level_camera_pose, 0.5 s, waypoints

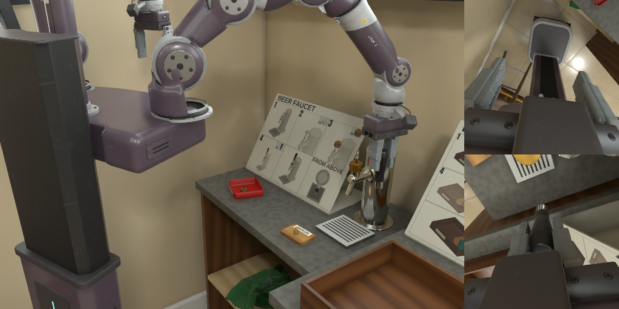R 350 429 943, 0 100 -1, 92 0 38, 30. L -228 212 1257, 0 100 0, 83 0 -55, 94. Base. Camera 674, -1 39 92, 100 2 0
R587607486500600499592500538030 L443553564500600500583500445094 B500500500

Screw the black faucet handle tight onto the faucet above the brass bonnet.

R581588503499600499594501534020 L443553565500600500583500445094
